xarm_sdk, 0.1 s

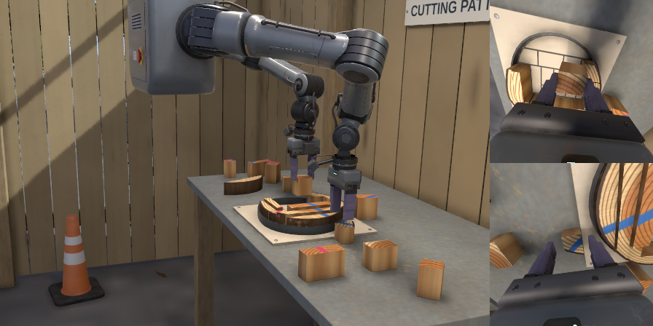R 411 -241 89, 0 0 -100, 5 100 0, 63. L 432 35 123, 0 0 -100, 100 -4 0, 49. Base. Camera -337 -1415 520, 36 91 -21, 93 -36 1
right.set_servo_cartesian([411.0, -241.0, 88.9, -179.9, 0.0, 176.9])
right.set_gripper_position(570)
left.set_servo_cartesian([432.4, 35.2, 123.4, 179.9, -0.1, 87.7])
left.set_gripper_position(447)
base.move(0.0, 0.0, 0.0)

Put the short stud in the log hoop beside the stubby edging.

right.set_servo_cartesian([410.2, -240.4, 72.4, -179.9, 0.1, 176.9])
left.set_servo_cartesian([432.2, 35.6, 110.3, 179.9, 0.0, 88.1])
left.set_gripper_position(376)
